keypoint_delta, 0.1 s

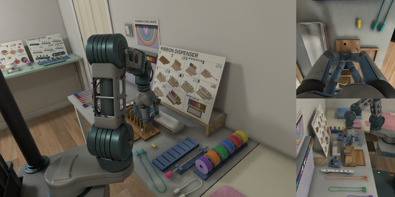R -54 524 787, -1 100 0, -99 -1 14, 7, tips 0 -13 157, 13 0 157, 0 13 157, -12 0 157. Base. Camera 605, -4 46 89, 100 9 0

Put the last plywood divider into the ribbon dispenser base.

R500500501493500500507500498t500506497i488500493m500490494r512500494 B500500500
